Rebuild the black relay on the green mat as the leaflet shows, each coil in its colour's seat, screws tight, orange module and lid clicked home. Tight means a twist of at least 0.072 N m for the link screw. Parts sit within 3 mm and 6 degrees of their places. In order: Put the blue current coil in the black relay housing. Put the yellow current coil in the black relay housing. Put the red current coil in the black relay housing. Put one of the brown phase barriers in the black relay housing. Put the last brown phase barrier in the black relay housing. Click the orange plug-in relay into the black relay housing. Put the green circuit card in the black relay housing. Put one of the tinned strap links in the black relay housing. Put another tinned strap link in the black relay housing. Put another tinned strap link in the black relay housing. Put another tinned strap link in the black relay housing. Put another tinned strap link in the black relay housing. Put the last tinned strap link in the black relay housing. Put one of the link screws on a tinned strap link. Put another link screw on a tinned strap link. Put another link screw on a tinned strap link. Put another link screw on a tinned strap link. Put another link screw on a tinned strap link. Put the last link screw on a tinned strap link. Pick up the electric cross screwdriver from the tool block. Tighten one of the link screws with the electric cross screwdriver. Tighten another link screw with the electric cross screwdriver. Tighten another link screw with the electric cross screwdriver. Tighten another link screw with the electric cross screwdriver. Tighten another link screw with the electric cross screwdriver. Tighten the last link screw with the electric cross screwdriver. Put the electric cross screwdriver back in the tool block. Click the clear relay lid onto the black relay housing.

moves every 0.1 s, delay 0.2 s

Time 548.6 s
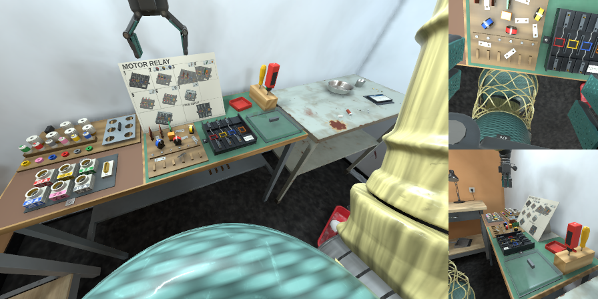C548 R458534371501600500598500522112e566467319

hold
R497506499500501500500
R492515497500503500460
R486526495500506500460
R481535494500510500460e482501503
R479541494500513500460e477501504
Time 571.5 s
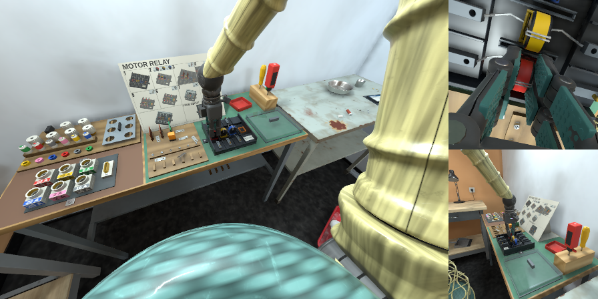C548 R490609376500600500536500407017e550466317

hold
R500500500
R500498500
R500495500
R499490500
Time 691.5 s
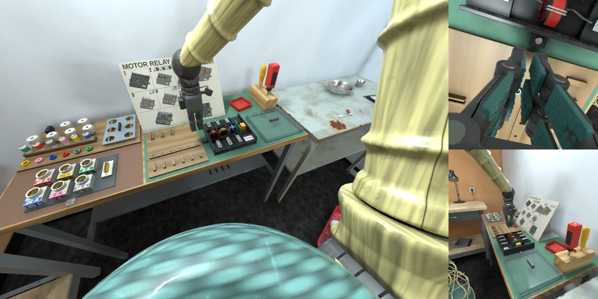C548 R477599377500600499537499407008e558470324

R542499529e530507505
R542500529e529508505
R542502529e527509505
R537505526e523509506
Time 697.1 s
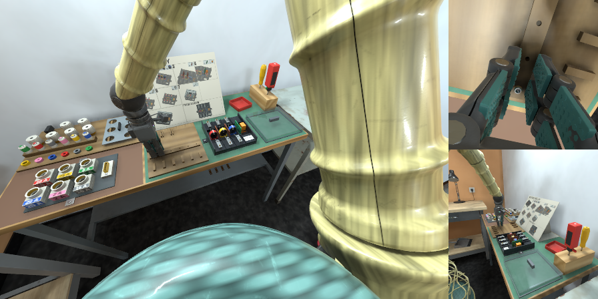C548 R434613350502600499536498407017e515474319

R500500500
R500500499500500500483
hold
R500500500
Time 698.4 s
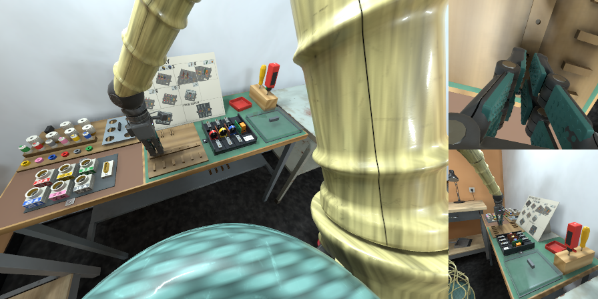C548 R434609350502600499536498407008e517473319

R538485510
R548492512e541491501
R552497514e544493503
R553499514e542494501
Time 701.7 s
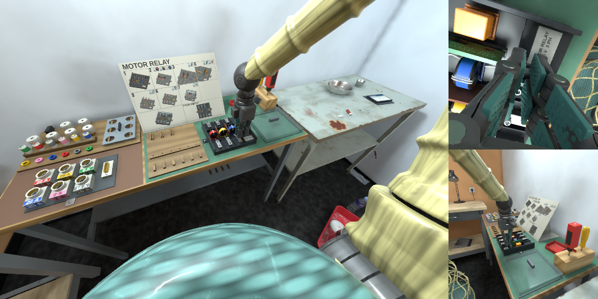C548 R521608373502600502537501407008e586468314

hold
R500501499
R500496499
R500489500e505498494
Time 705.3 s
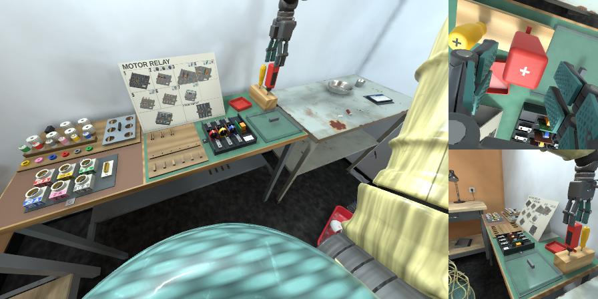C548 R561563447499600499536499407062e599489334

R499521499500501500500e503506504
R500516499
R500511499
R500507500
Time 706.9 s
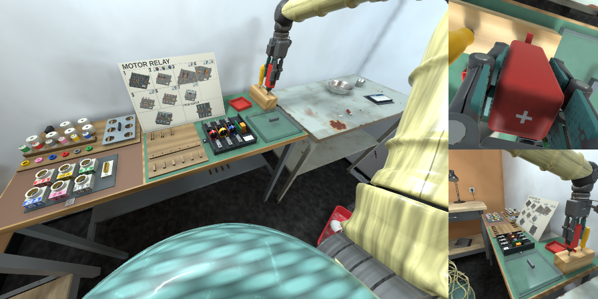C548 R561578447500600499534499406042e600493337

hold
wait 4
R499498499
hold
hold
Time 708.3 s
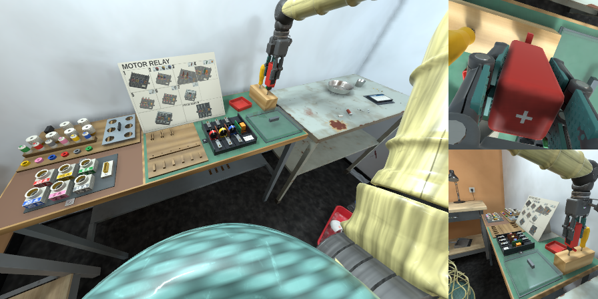C548 R561575446499600499535499406042e600491335

R499468499e498494496
R499465499e496493495
R498466498500499499500e495493495
R492473494500496499500
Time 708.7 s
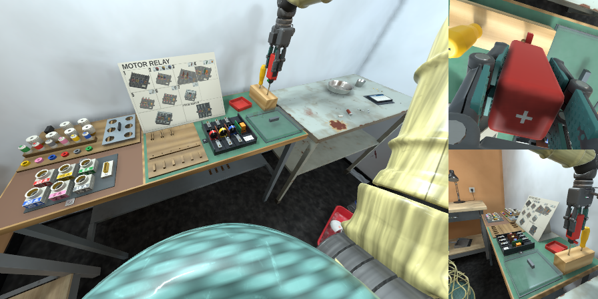C548 R561563446499600499534499406042e599489333

R486482488500491500500
R482491484500487500500
R479496481500484500500
R478500480500482500500
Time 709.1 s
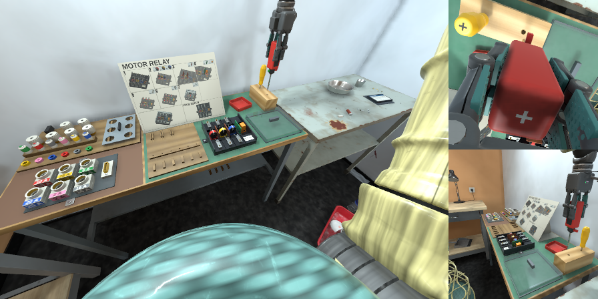C548 R557554443500600499543499410042e598485330

R478501480500482500500
R478501480500482500500e507499495
R477502480500482500500
R477502480500482500500
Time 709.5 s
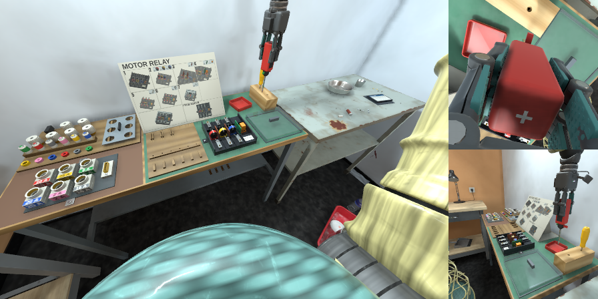C548 R549554436500600499563499422042e599484327

R478501480500482500500
R477501480500481500500
R478502480499482500500e505501499
R478502480499482500500e505502500
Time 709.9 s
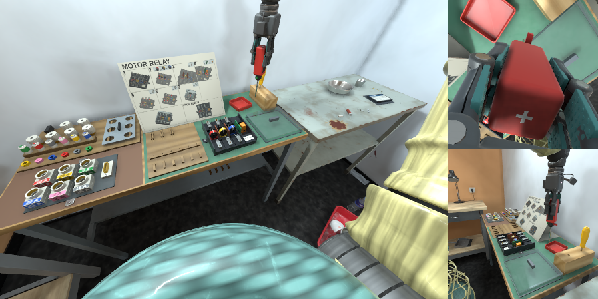C548 R539555427501600500582499442042e601483325

R478502480500482500500e503501499
R477501480500482501500
R477501480500482501500
R478502480500482500500
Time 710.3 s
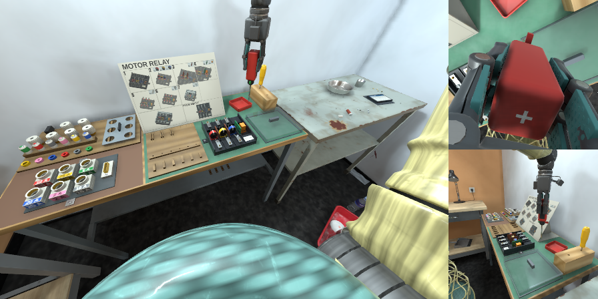C548 R529557418501600500595499470042e603483325

R478502480500482500500
R477501480500482500500e500502503
R478502480500482500500
R479504481500482500500
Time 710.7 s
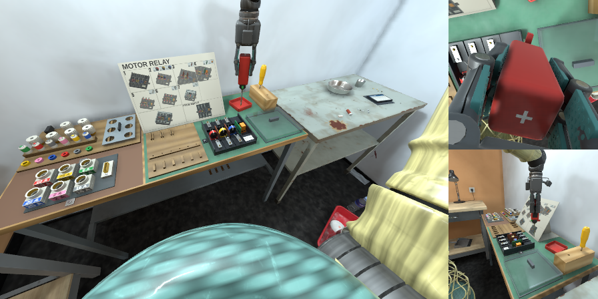C548 R519558409501600500600499498042e603483325

R479505481499482500500
R480506482500484500500
R483509485500487500500e499505505
R488511489500491501500e500506506
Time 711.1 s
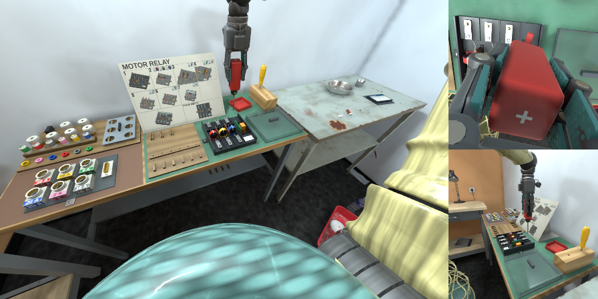C548 R510561401501600500597499524042e601483326

R493512494499494501500e501505505
R497506497e500502503
R499500498500499500500e500501501
R499498499
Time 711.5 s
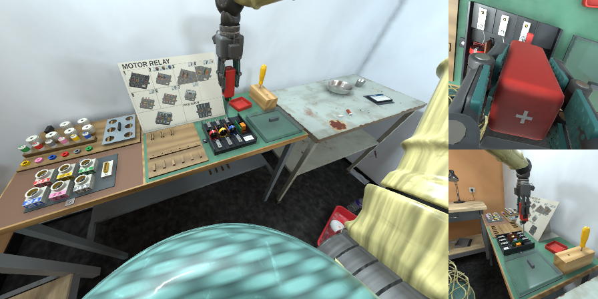C548 R505566397500600500593500536042e601485328

hold
hold
hold
R500503500
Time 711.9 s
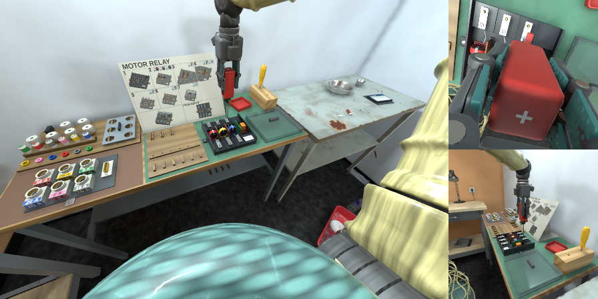C548 R505566397500600500593500537042e601485328

R501506500
R500508500
R500506500
R500505500
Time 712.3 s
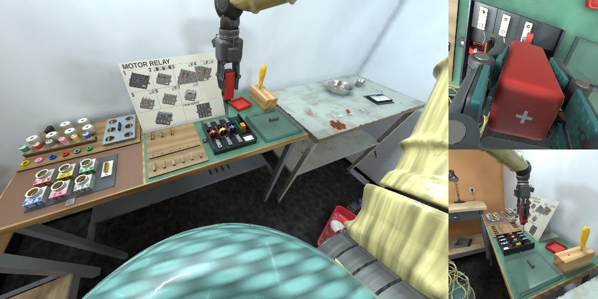C548 R505568397500600500593500537042e601486329

R500505500
R500506500
hold
hold
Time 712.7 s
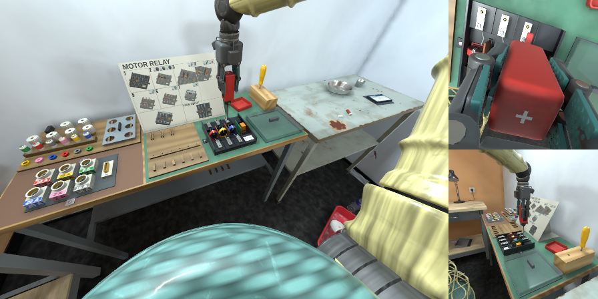C548 R505569397501600500593499537042e601486329

hold
R500507500
hold
hold
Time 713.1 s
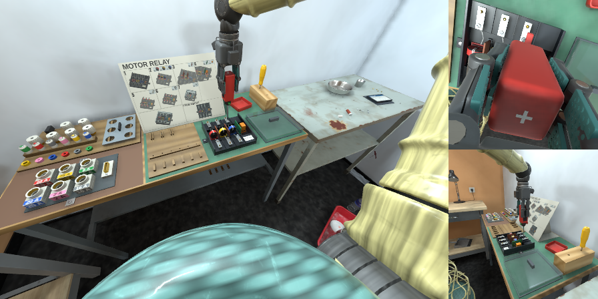C548 R505569397501600500593499537042e601486329

hold
hold
hold
hold
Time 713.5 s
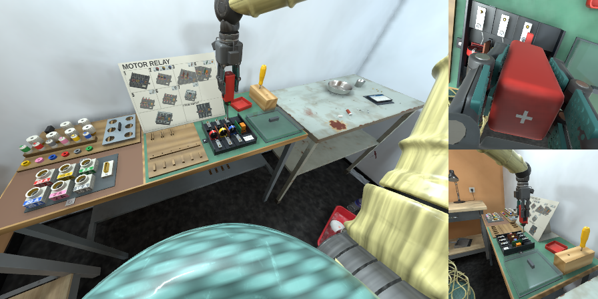C548 R505569397501600501593499537042e601485329

hold
hold
R500506500
hold
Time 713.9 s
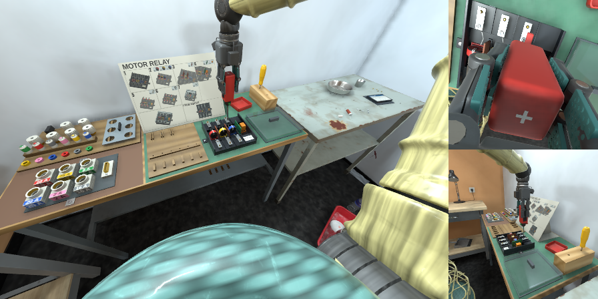C548 R505569397501600501593499537042e601486329

R500506501
hold
hold
R499506500
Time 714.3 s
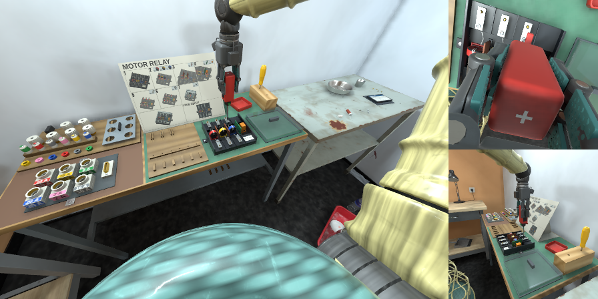C548 R505569397501600500593499537042e601486329

hold
R500506500
hold
hold
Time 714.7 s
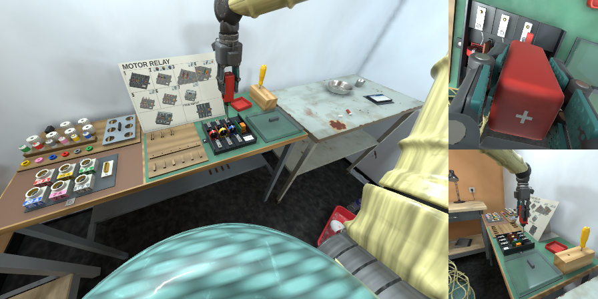C548 R505569397501600500593499537042e601485329

R500506501
hold
hold
R500506500
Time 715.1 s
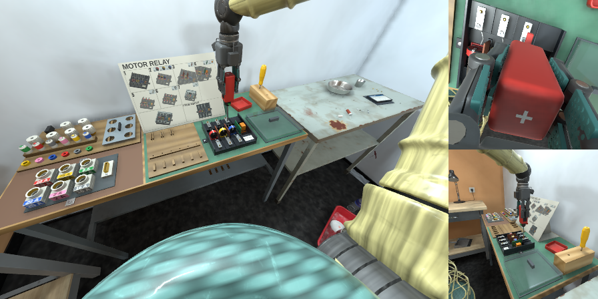C548 R505570397501600500593499537042e601486329

hold
hold
hold
hold
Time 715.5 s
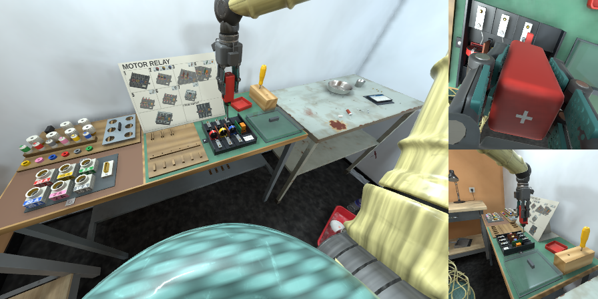C548 R505570397501600500592499538042e601486330

hold
hold
hold
hold
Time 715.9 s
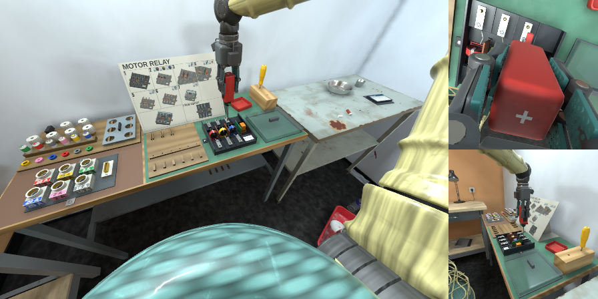C548 R505570397501600500592499538042e601486330

R500502500500499501500
R500498500500497501500
R500492500
R498485500500499500500e501499499
R492483497500500500500
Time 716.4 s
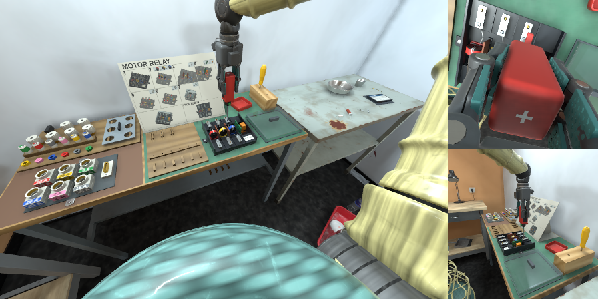C548 R506569397501600500591499541042e601486329

R485488494500502500500
R479495493499503500500
R477500492499503500500
R482505494500502500500
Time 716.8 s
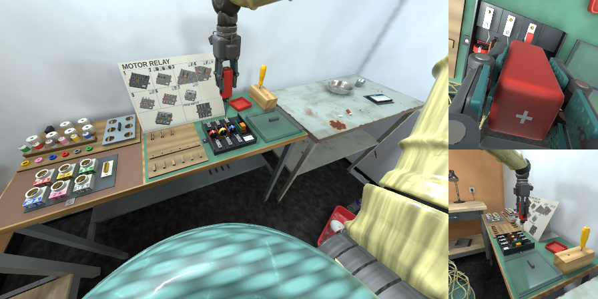C548 R501564396500600500592500539042e597484329

R490506496500501500500
R496504498
hold
hold
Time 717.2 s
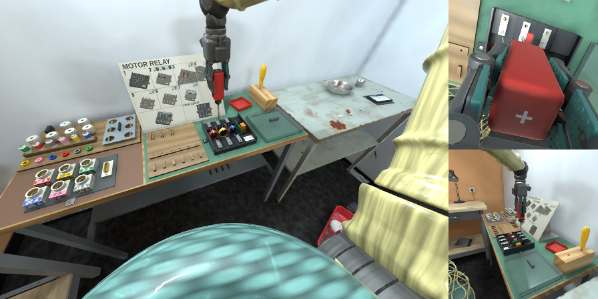C548 R495566394501600499593500537042e593482330

R500498499
Re502502502
R500501500
R500503500
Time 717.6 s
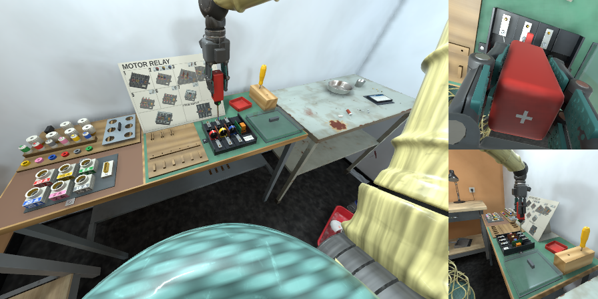C548 R495566393501600499593500537042e593483330

R500504499
R500505499
R500505500
R500505500
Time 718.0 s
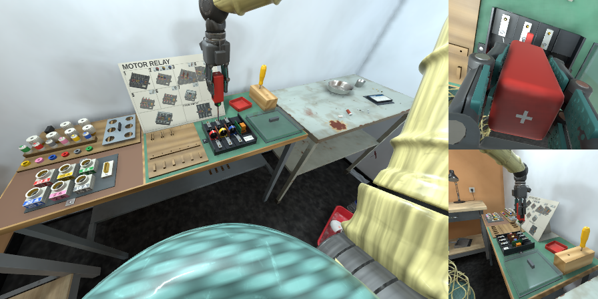C548 R495569394501600499593500537042e593484331

R499506500
hold
R500507500
hold
